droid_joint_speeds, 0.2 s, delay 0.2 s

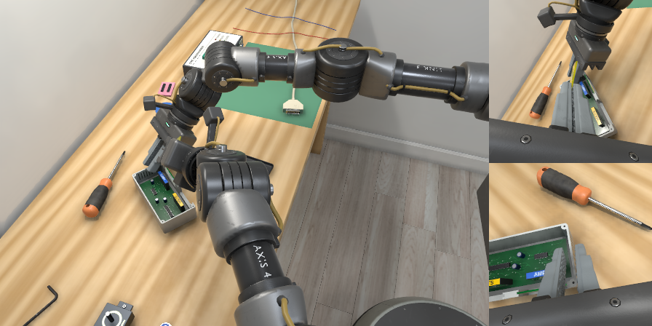R joints 90 6 -92 24 -48 23 -111, 828 -112 46, 47 52 -71, 74 -68 -1, 13. L joints 100 17 -91 83 -39 -13 -116, 717 -38 184, 62 -59 -52, -75 -24 -62, 1. Torso joints 568. Camera 458 441 747, 17 -64 -75, -97 -24 -1

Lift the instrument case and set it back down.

[-0.04, -0.10, -0.65, -0.07, 0.55, 0.34, 0.67, 0.88, 0.00, 0.01, 0.00, 0.00, 0.01, 0.00, 0.00, 1.00, 0.001]
